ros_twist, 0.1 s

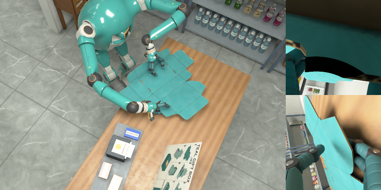R 761 -119 56, 40 80 -45, -20 -40 -90, 33, tips 0 -26 145, 12 25 147, -12 26 147. L 513 40 25, 62 -1 -79, -11 99 -10, 60, tips 0 39 145, 12 -38 146, -12 -38 147. Base. Camera 1151 -694 1572, -32 31 -89, 63 78 4

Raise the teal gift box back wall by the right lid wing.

right_twist: {linear: {x: 0.000, y: 0.000, z: 0.000}, angular: {x: 0.00, y: 0.00, z: 0.00}}
right_gripper: {position: 0.033}
right_thumb: {thumb_x: 0.000, thumb_y: 0.000, thumb_z: 0.000}
right_index: {index_x: 0.000, index_y: 0.000, index_z: 0.000}
right_middle: {middle_x: 0.000, middle_y: 0.000, middle_z: 0.000}
left_twist: {linear: {x: 0.004, y: 0.000, z: -0.009}, angular: {x: 0.00, y: 0.00, z: 0.00}}
left_gripper: {position: 0.060}
left_thumb: {thumb_x: 0.000, thumb_y: 0.000, thumb_z: 0.000}
left_index: {index_x: 0.000, index_y: 0.000, index_z: 0.000}
left_middle: {middle_x: 0.000, middle_y: 0.000, middle_z: 0.000}
cmd_vel: {linear: {x: 0.000, y: 0.000}, angular: {z: 0.00}}
